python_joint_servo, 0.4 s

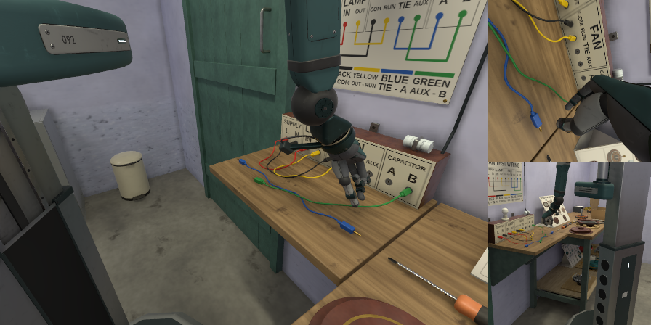R joints -10 67 105 -30 -46, 586 76 72, 24 -40 -89, 70 70 -12, 11, tips 15 28 125, 15 65 125, 6 43 74. Torso joints 860. Base. Camera 339 -325 368, 2 89 -45, 100 -3 -2
arm.servo_j([-0.169, 1.165, 1.836, -0.532, -0.795])
arm.gripper.move(0.011)
arm.move_thumb(0.015, 0.028, 0.125)
arm.move_index(0.015, 0.065, 0.125)
arm.move_middle(0.006, 0.043, 0.074)
torso.move(0.860)
base.move(0.000, 0.000, 0.000)

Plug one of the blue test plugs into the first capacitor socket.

arm.servo_j([-0.139, 1.196, 1.903, -0.682, -0.591])
arm.move_index(0.015, 0.064, 0.125)
arm.move_middle(0.006, 0.043, 0.075)
